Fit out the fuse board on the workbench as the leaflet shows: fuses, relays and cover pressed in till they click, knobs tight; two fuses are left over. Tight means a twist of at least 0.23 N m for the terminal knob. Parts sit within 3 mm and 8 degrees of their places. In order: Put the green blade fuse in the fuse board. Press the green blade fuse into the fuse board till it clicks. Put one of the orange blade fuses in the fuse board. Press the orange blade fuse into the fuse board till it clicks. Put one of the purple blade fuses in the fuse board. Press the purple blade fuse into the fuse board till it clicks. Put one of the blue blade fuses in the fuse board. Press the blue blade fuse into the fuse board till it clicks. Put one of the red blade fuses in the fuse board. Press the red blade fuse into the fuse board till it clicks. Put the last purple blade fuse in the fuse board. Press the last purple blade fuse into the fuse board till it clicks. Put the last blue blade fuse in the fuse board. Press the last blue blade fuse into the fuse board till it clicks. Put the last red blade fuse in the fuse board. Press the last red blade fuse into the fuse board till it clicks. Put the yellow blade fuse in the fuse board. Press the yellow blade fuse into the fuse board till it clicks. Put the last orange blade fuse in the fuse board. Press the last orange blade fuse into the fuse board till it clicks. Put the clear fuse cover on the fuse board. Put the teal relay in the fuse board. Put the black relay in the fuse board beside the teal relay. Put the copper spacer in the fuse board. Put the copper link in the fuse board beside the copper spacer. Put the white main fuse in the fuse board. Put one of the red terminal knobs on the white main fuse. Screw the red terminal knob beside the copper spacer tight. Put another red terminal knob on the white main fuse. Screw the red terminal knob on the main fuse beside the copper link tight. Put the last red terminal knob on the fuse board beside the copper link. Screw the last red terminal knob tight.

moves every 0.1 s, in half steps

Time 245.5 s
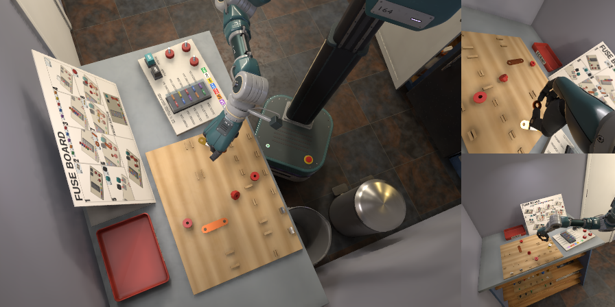C571 R513734335499600499437499422008t518531606i518562608m506545564r490543557l478541552e523701437

R470502611502516501500
R471502610500516500500
R473500609501514498500
R473500611502514501500
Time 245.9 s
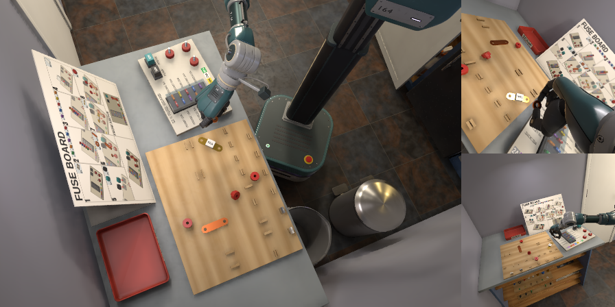C571 R507735358500600499429499430008t518531606i518562608m506545564r490543557l478541552e525692459

R471500610502514501500
R473502609502514501500
R472502608502514501500
R472500608500514500500
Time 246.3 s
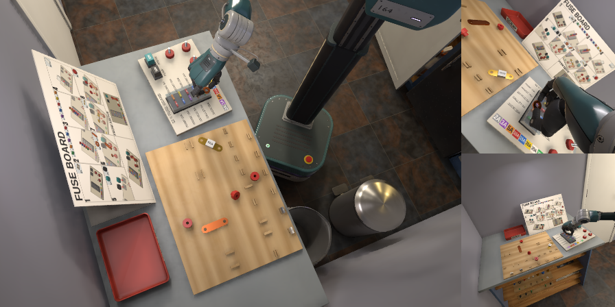C571 R500735381499600499422499437008t518531606i518562608m506545564r490543557l478541552e536684479

R472500608500514500500e587480565
R473502606502514501500e607508546
R474504600502514501500e611522527
R477510590500512500500e596524512
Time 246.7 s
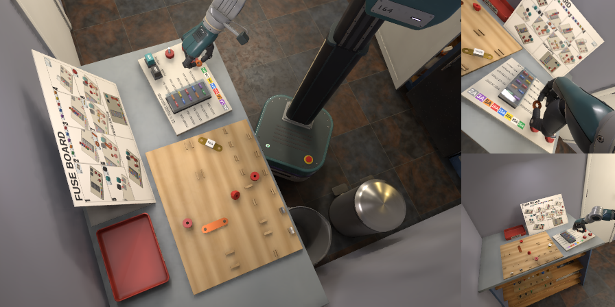C571 R494734404499600499416498445008t518531606i518562608m506545564r490543557l478541552e557683490

R480518576500510500500e581528499
R488532550502508501500e559536485
R494542524502508501500e536532481
R498540508e515522485
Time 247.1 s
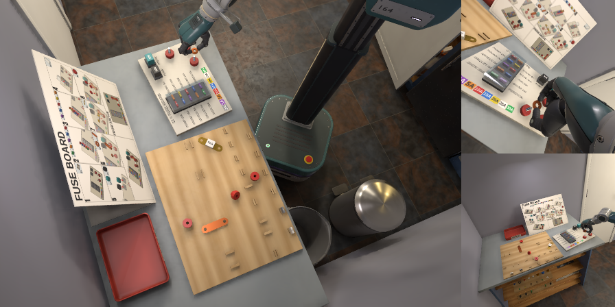C571 R490741417498600499413498451008t518531606i518562608m506545564r490543557l478541552e570689488

R500530500
R502516497
hold
hold
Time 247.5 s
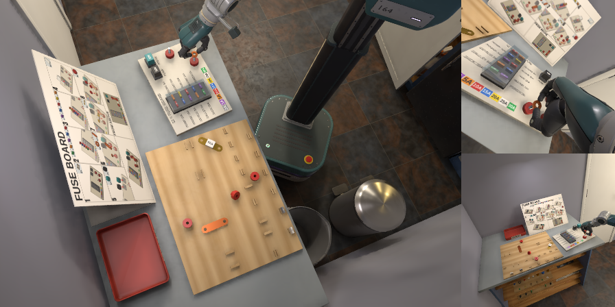C571 R490745417498600500412498452008t518531606i518562608m506545564r490543557l478541552e572691487

Rt499502499i501495497
hold
hold
R500500496
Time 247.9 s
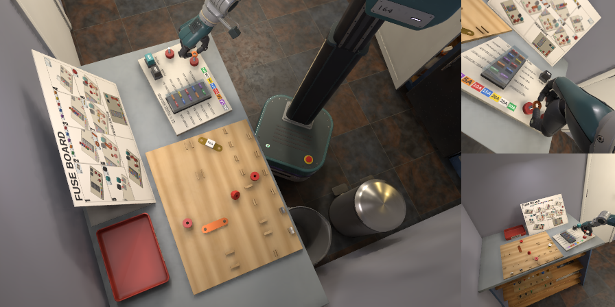C571 R490745417498600500412498452008t518530607i518562608m506545564r490543557l478541552e572691487

hold
hold
hold
R499504497
R497508496
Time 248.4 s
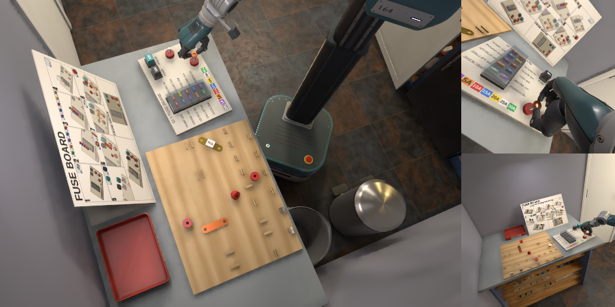C571 R490745417498600500412498452008t518530607i518562608m506545564r490543557l478541552e571691487

R497506496
hold
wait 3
R503502499
R502504501
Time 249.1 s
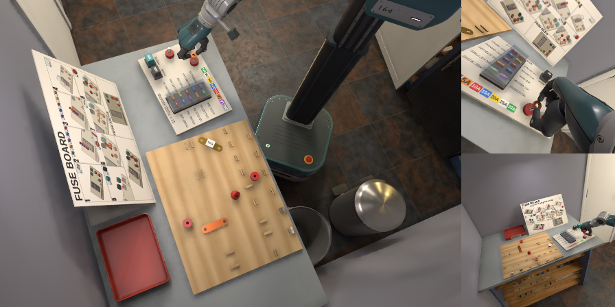C571 R489746417498600500412498452008t518530607i518562608m506545564r490543557l478541552e571692486

R503506499
R503508499
R501510498
R499510497
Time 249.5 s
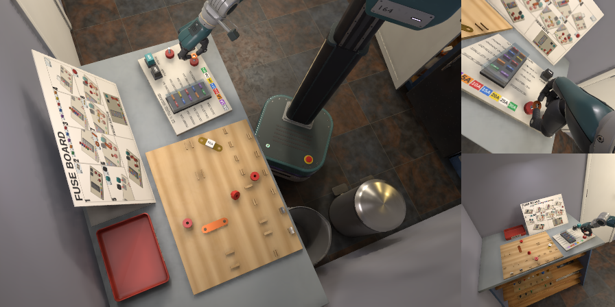C571 R490748417498600499412498452008t518530607i518562607m506545564r490543557l478541552e572692486

R502506497
hold
hold
hold
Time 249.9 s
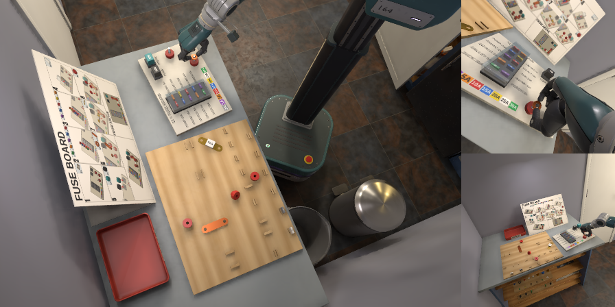C571 R490749417498600500412498452008t517530607i518562607m506545564r490543557l478541552e572692486

R501504498
R501510498
R501512498
R502512497
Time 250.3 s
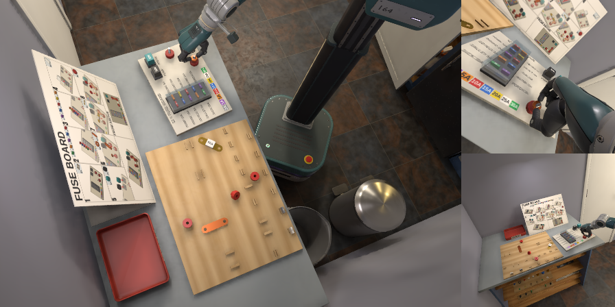C571 R490751417498600500412498452008t517530607i518562607m506545564r490543557l478541552e572693486

R502512497
R502512497
hold
hold
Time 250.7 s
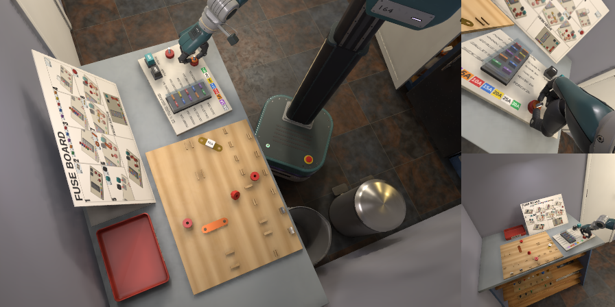C571 R490752417498600500412498452008t517530607i518562607m506545564r490543557l478541552e572694485

hold
Rt499501499i500498499
Rt500500501i500499500
Rt500499500i500501500
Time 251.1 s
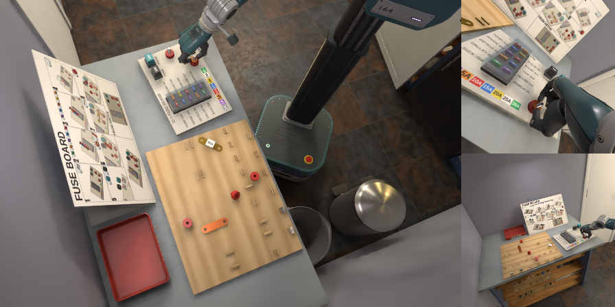C571 R490752417498600500412498452009t517530607i518562608m506545564r490543557l478541552e572694485

Rt500498500i500502500
R501502498t500497501i500503500
Rt500496501i500503500
Rt500494500i499507500m500499504r500500502l500499502
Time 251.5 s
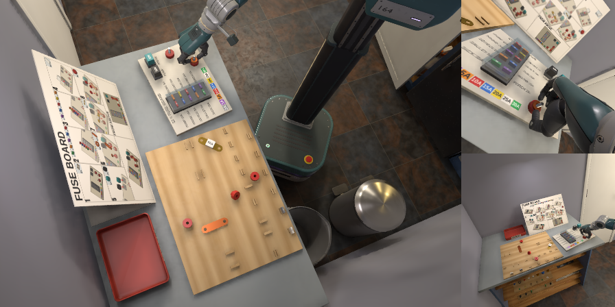C571 R490753417498600500412498452014t517526608i518565607m506545564r490543557l478541552e572694485

Rt500496499m500500506r500500504l500500503
Rm500500506r500498506l501498505
Rm500500505l500500503
R501492498m500499504r500500502l500500502
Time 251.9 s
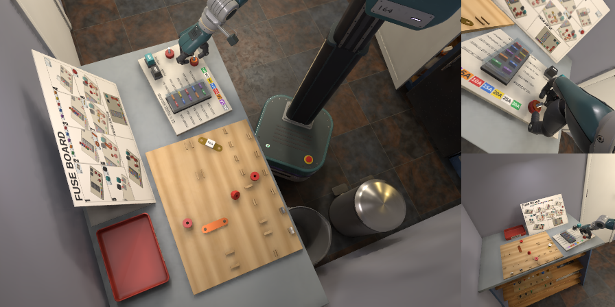C571 R490753417498600500412498452020t517523607i517571607m506544572r490541563l478540557e572694485

R501480498r500500502l500500502
R501462498500496500500r500500502
R502444497500488500500
R504434481500480500500r500499501e475480511
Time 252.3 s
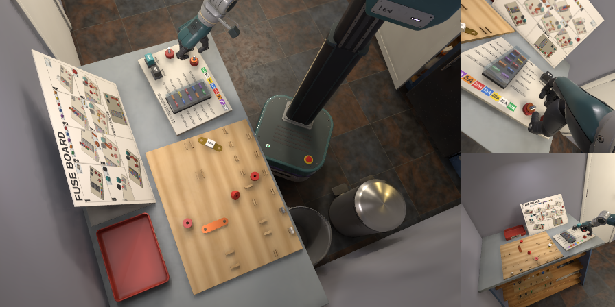C571 R490743416498600500415498447019t517523607i517571607m506543574r490541565l478540559e570690488

R508432454500476500500l501499501e464494498
R513446423500474500500
R516472401501472498500
R517492392501472498500
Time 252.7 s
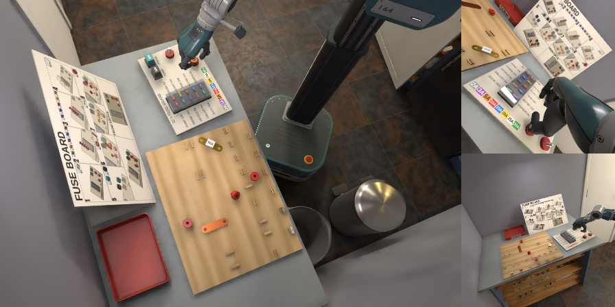C571 R492734400499600499427499431019t517523607i517571607m506543574r490540566l479539559e560690486

R518498391500472500500
R519498392500470500500
R520498390498470499500
R520498390498472499500
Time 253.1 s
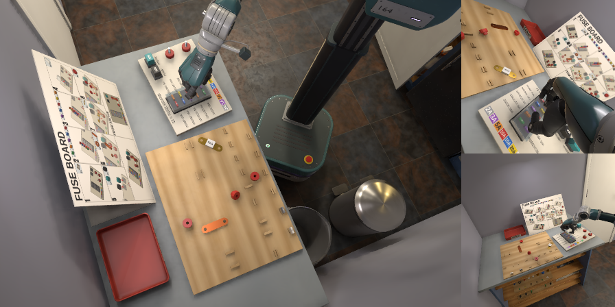C571 R496735377499600499443499418019t517523607i517571607m506543574r490540566l479539559e544694475

R519498392500472500500
R519498392500470500500
R521498393498470499500
R521498393498472499500
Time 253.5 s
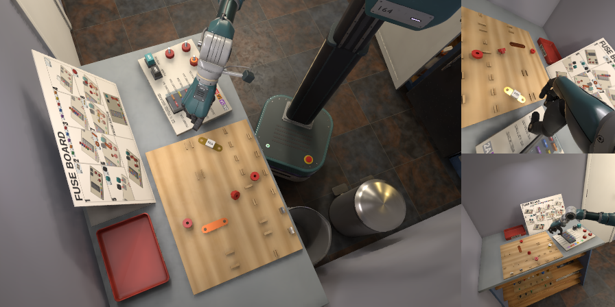C571 R500735354500600500462500407019t517523607i517571607m506543574r490540566l479539559e528696458

R522498391499472502500
R522498391499470502500
R522498391498470499500
R522496391498472499500
